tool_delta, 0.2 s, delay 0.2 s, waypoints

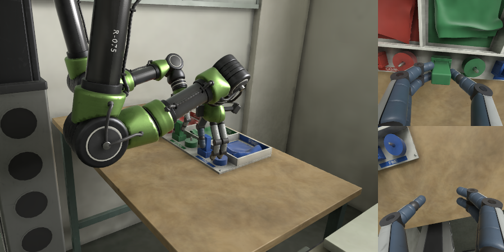R 73 376 819, 0 100 0, 45 0 -89, 60, tips 0 -39 145, 12 38 147, -12 38 147. L -18 446 1178, -1 100 1, 58 2 -81, 26, tips 0 22 145, 12 -21 146, -12 -21 147. Base. Camera 513, 1 35 93, 100 -4 0

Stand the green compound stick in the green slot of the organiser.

R500500500500500499525t500487500i500513500m500513500 L500500499500500500507t500504500i500495500m500495500 B500501500
